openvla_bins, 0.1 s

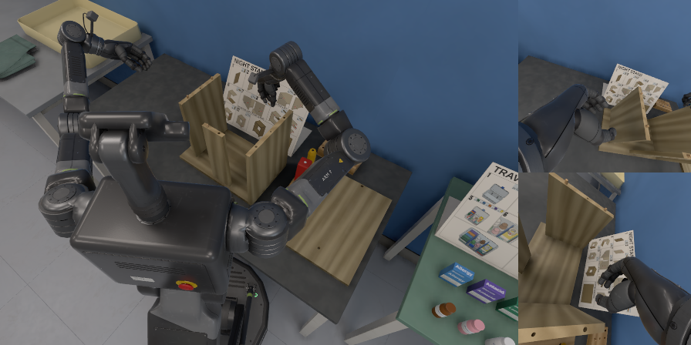R 37 -248 1022, 15 63 76, -52 -60 61, 19, tips 15 30 125, 23 63 126, 6 64 125, -10 40 66, -21 39 60. L -411 -378 1050, 72 63 28, -27 63 -73, 44, tips 15 -17 124, 21 -77 126, 4 -76 125, -13 -77 122, -28 -79 109. Base. Camera 1050, 0 -56 -83

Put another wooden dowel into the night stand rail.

144 128 138 128 122 128 50 128 128 128 128 128 128 128 128 128 128 128 128 128 128 128 128 128 128 128 128 128 118 128 128 128 128 128 128 128 128 128 128 128 128 128 128 128 128 128 128
